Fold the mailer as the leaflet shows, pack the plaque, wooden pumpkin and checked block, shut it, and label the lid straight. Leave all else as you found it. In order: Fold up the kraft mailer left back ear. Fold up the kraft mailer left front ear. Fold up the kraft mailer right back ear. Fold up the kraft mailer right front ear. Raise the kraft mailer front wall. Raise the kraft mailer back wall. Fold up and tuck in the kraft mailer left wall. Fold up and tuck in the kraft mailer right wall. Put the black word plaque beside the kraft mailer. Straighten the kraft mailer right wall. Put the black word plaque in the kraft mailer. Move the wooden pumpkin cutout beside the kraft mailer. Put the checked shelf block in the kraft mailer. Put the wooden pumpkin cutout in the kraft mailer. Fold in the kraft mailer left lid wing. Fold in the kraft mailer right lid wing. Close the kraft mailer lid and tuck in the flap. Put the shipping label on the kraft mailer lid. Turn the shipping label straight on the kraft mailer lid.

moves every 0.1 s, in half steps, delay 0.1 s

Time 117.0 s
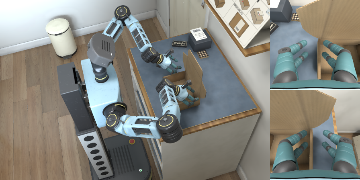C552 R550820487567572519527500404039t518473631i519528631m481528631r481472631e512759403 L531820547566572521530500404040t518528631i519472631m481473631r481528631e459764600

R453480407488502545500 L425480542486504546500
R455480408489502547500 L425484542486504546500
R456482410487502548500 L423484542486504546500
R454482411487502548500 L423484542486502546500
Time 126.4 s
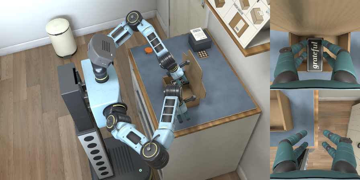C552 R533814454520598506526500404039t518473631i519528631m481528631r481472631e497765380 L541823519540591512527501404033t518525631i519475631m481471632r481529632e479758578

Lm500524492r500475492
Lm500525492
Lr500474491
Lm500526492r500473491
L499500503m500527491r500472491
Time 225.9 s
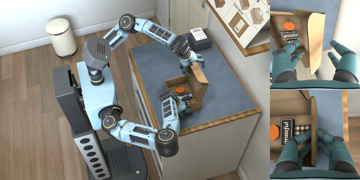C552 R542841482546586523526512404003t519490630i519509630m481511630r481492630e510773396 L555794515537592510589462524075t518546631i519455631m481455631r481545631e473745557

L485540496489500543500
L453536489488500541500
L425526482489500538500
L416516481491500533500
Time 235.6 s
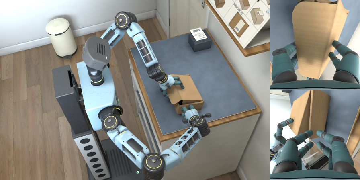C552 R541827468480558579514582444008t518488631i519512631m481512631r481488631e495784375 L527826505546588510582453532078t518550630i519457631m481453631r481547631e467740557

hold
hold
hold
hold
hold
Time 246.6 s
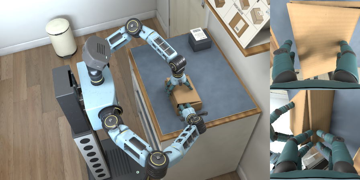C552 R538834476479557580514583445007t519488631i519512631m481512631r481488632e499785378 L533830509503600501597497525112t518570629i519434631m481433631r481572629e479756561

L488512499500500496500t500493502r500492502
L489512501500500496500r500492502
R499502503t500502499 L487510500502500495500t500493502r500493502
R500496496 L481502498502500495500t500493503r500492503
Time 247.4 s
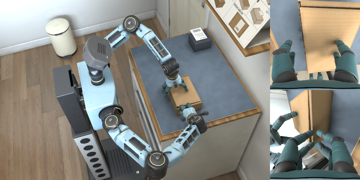C552 R539831474480559578514580442006t518490630i519512631m481512631r481491631e498785377 L528831507512599503596488524112t519561633i519434631m481434631r481562632e476752562

R482454462463502482500t500498501r500497501 L409498480503500483500t500505498r500505499
R479464470458504480500 L424508484503500488500
R480470472455504479500 L447518491502500490500e485476487
R478472473455504479500r500499500 L471522496
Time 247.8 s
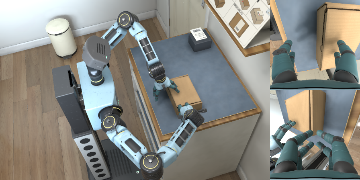C552 R536824467488575565521566427007t518488631i519512631m481512631r481489631e493780374 L515830504521598505595479524112t519565631i519434631m481434631r481565632e470745562

R478474473455504479500e494464501 L486524498
R478474473457504478500 L491520500
R478472473457504478500 L496516500
R478472473455504479500 L496512502r500499500
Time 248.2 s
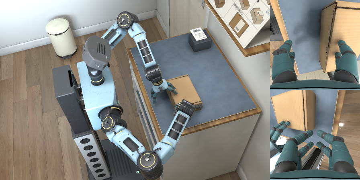C552 R533820462499590544525543413008t518488631i519512631m481512631r481488631e492776373 L513834503523597506594477524112t519567631i519434631m481434631r481567631e470743561

R478474473455504479500
R479474474455504479500 L496502502t499499501r500498500
R479474474457504478500 L498496501
R482478480463504482500 L498492501
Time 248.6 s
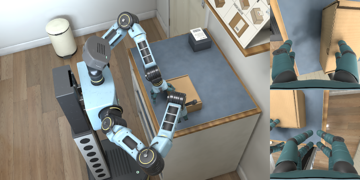C552 R531816456511597521527518405008t518488631i519512631m481512631r481488631e492770375 L513835503523597506594477524112t519567631i519434631m481434631r481567630e470744560

R485484483472504487500 L498486501r500498501
R491490491482502491500 L498478501t500499500r500500501
R494494496 L501466502
L509434505
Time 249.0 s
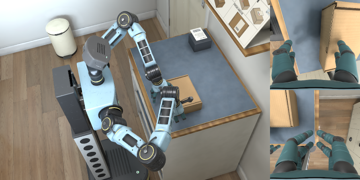C552 R529814453520598506526501403008t518488631i519512631m481512631r481488631e494766378 L513832503522597505594477524112t518565631i519434631m481434631r481566631e470743561

L516408506t500501500
L513418505
hold
L502480504
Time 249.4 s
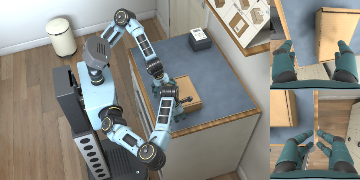C552 R529813453520598505526500403008t518488631i519512631m481512631r481488631e494766378 L515820504522597505594477524112t518566631i519434631m481434631r481566632e467741563

hold
hold
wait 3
L496498500
hold
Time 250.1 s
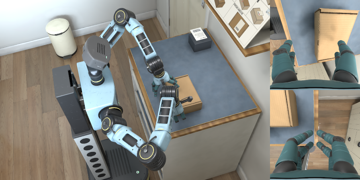C552 R529814453520598505526500403008t518488631i519512631m481512631r481488631e494766378 L515819504522597505594477524112t518566631i519434631m481434631r481566632e466741564

hold
hold
hold
B499503497
B496511489
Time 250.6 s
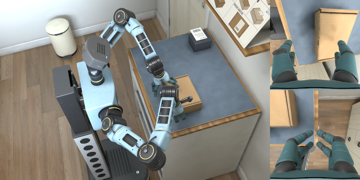C552 R529814453520598505526500403008t518488631i519512631m481512631r481488631e494766378 L515819504522597505594477524112t518566631i519434631m481434631r481566632e466741564

B493523477
B490534464
B487545454
B485553446
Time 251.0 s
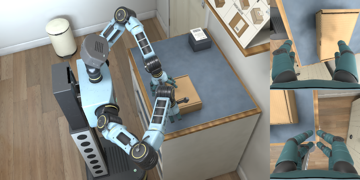C552 R522814454520598504520500402008t518488631i519512631m481512631r481488631e482766382 L512819505522597504596477518112t518566631i519434631m481434631r481566632e466741569

B484558440
B484561437
B483562437
B484559439
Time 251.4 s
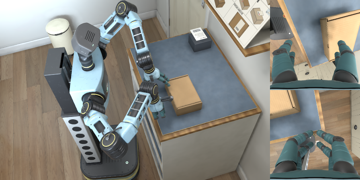C552 R504813459521598501502500400008t518488631i519512631m481512631r481488631e452766394 L502819511523597500597477501112t518566631i519434631m481434631r481566632e469741581

B485554444
B487548451
B489539460
B492528471
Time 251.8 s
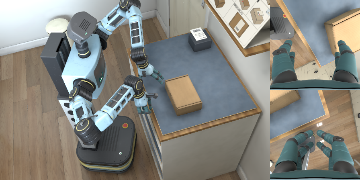C552 R487813467521598497485500401008t518488631i519512631m481512631r481488631e425766411 L494819519523597496596477484112t518566631i519434631m481434631r481566632e474741593

B495516483
L497500495 B497507492
B494507491
B487515480
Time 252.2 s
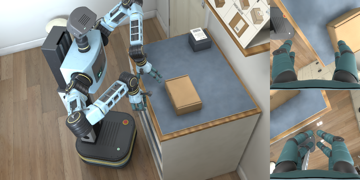C552 R482813470520598495479500402008t518488631i519512631m481512631r481488631e416766419 L492819522522597494595477478112t518566631i519434631m481434631r481566632e476741597

R494496505 B479526467
B472535456
B466542448
B463547442
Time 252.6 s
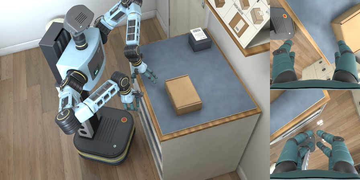C552 R469814473520598494471500404008t518488631i519512631m481512631r481488631e399766429 L484819524522597493593477470112t518566631i519434631m481434631r481566632e474740601

B462550438
B462551436
B463550438
B465546443
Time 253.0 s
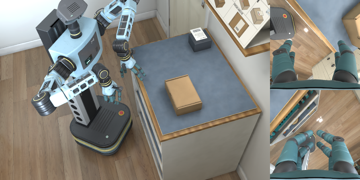C552 R444814486519598490454500411008t518488631i519512631m481512631r481488631e367766455 L468819533520597489586477453112t518566631i519434631m481434631r481566632e473741610

B469541450
B474533458
B480524468
B487515481
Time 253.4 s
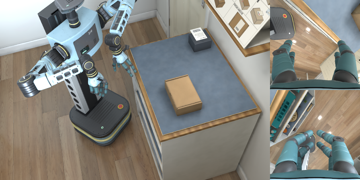C552 R425813501517598487440500420008t518488631i519512631m481512631r481488631e345766481 L457819543518597486577477441112t518566631i519434631m481434631r481566632e473741618

B495506493
hold
hold
hold
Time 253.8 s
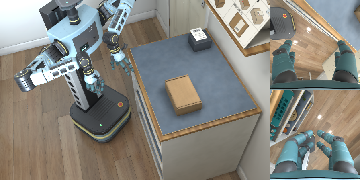C552 R422813504516598487438500422008t518488631i519512631m481512631r481488631e340766487 L454819545518597485575477438112t518566631i519434631m481434631r481566632e473741619

hold
hold
hold
hold
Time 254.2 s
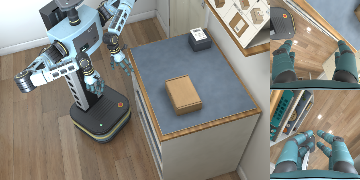C552 R421813503516598487438500422008t518488631i519512631m481512631r481488631e340766487 L454819545518597485575477438112t518566631i519434631m481434631r481566632e473741619

L503500505t500499500i500502500m500502500r500499500
L515500524494502496500t500488500i500513501m500512500r500488500
L537498547490506492500m500512500
L573498572480510485500t500490499i500511500m500511500r500490499
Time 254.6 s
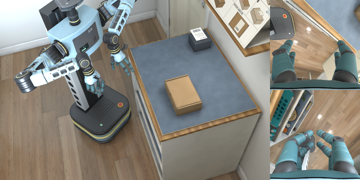C552 R421814503516598487438500422008t518488631i519512631m481512631r481488631e340766487 L455819545518597485575476438110t518563632i519437631m481437632r481563632e474740621

L605500588476512480500t500490499i500510499m500510499r500491499
L630500581472514478500t500489499i500510499m500511499r500490499
L643502566472514478500t500488500i500510500m500511500r500489500
L650502556475514479500t500487500i500511500m500512500r500489500e553594643
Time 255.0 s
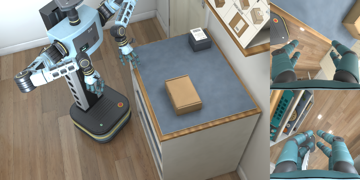C552 R422814503516598487438500422008t518488631i519512631m481512631r481488631e340766487 L470819557525592471568462438081t518548631i519452631m481451631r481550631e480741640

L652502557476512480500t500487500i500512500m500512500r500488500e552632646
L653502573477510480500t500488500i500511500m500512500r500489500e534654654
L649504589477508480500t500488500i500512500m500512500r500488500e501650654
L636504609479508479500t500488500i500512500m500512500r500488500e467648652
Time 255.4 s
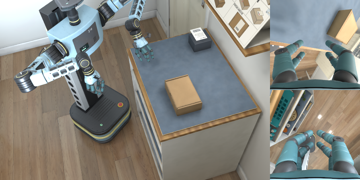C552 R422814503516598487438500422008t518488631i519512631m481512631r481488631e340766487 L493819565531584456559446439052t518533631i519464631m481465631r481537631e487759664

L622504624480508481500t500490500i500512500m500512500r500488500
L608504637480508481500t500495500i500506500m500505500r500489500
L592504647480508481500t500497500i500506500m500505500r500494500
L571504657477510480500i500502499r500498499
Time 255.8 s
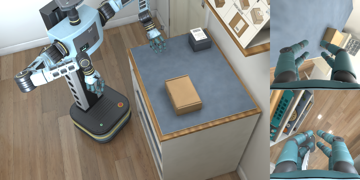C552 R422814504516598487438500422008t518488631i519512631m481512631r481488631e340766487 L514819583536574444549434444028t518520631i519477631m481477631r481524631e479783689

L550504664476510478500t500495499i500508498m500508498r500494498e347634580
L531504671471512476500t501500500i500501500m500501500r500499500e332632556
L520504671468516473500t500497499i500505499m500505499r500494499e335624528
L529506667465518472500t500502501i500499501m500499501r500500501e368610500
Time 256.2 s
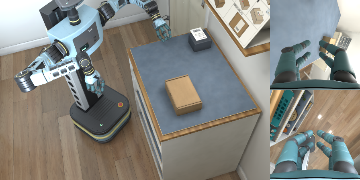C552 R422813504516598487438500422008t518488631i519512631m481512631r481488631e340766487 L524819608540561432538421451020t518517631i519482630m481482630r481519630e456804704

L548506661464518470500e417592479
L579510642466516474500e484566470
L605516621472512478500t500501500m500499500r500501500e540538468
L628526591480508485500e586506471
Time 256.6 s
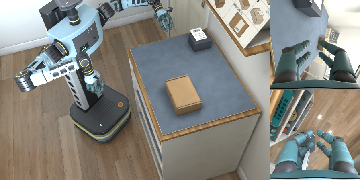C552 R422813504516598487438500422008t518488631i519512631m481512631r481488631e340766487 L531819634541541418521409464022t518519631i519481631m481481631r481518631e440820702

L640532563489504490500e608474476
L625532541e603452483
L599524529e584444490
L560512521e550458494
